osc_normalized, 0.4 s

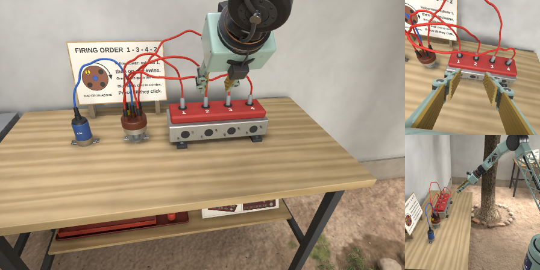R 742 -658 305, 70 -2 -72, 0 -100 3, 60. Base. Camera 149 -496 569, 80 -17 -58, -19 -98 3

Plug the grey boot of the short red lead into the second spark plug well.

[-0.006, -0.009, 0.008, 0.000, 0.000, 0.000, 0.32, 0.000, 0.000, 0.000]
